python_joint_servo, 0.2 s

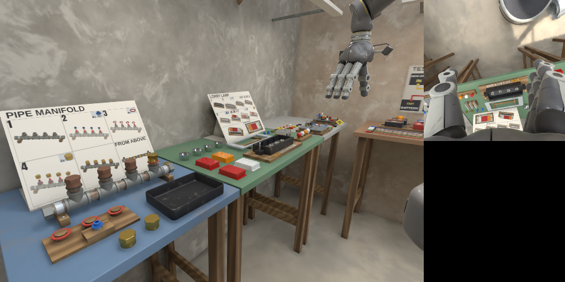R joints 51 21 22 86 -34 89 -145, 523 -317 1147, 0 0 -100, 0 100 0, 152, tips 0 -92 176, 30 90 178, 0 90 178, -30 90 178. Torso joints 758. Base. Camera 50 559 1199, 84 -47 -27, -49 -87 -1
arm.servo_j([0.887, 0.372, 0.378, 1.494, -0.595, 1.552, -2.523])
arm.gripper.move(0.152)
arm.move_thumb(0.000, -0.092, 0.176)
arm.move_index(0.030, 0.090, 0.178)
arm.move_middle(0.000, 0.090, 0.178)
arm.move_ring(-0.030, 0.090, 0.178)
torso.move(0.758)
base.move(0.000, 0.000, 0.000)

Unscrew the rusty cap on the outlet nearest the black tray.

arm.servo_j([0.888, 0.370, 0.378, 1.496, -0.594, 1.549, -2.521])
base.move(0.051, 0.003, 0.123)
